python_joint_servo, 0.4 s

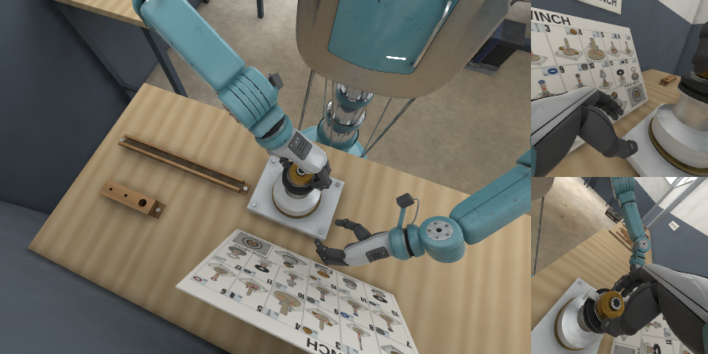R joints 91 34 -107 102 99 -38 -23, 425 -50 201, 0 -1 -100, 13 99 -1, 56, tips 15 11 124, 22 82 125, 4 82 125. L joints 46 30 -67 68 108 -31 -10, 500 59 83, -26 -66 -71, -92 39 -3, 54, tips 15 -12 124, 21 -81 125, 5 -81 126. Torso joints 438. Base. Camera 643 -20 725, -32 -17 -93, -39 92 -4
right.servo_j([1.590, 0.600, -1.868, 1.772, 1.721, -0.663, -0.395])
right.gripper.move(0.056)
right.move_thumb(0.015, 0.011, 0.124)
right.move_index(0.022, 0.082, 0.125)
right.move_middle(0.004, 0.082, 0.125)
left.servo_j([0.797, 0.525, -1.163, 1.188, 1.886, -0.549, -0.172])
left.gripper.move(0.054)
left.move_thumb(0.015, -0.012, 0.124)
left.move_index(0.021, -0.081, 0.125)
left.move_middle(0.005, -0.081, 0.126)
torso.move(0.438)
base.move(0.000, 0.000, 0.000)

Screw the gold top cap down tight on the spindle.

right.servo_j([1.418, 0.419, -1.601, 1.381, 2.044, -1.250, -1.368])
right.gripper.move(0.057)
left.servo_j([0.796, 0.524, -1.162, 1.187, 1.888, -0.550, -0.175])
left.gripper.move(0.055)
left.move_thumb(0.016, -0.012, 0.124)
left.move_index(0.021, -0.082, 0.125)
